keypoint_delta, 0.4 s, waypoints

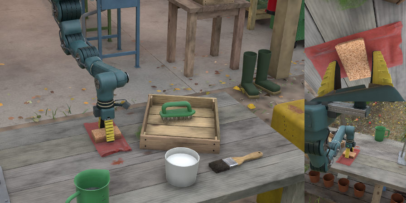R -163 968 1600, 0 100 0, 37 0 -93, 84. Base. Camera 983, 1 45 89, 100 -2 0

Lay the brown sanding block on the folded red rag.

R500483501498500504501500494
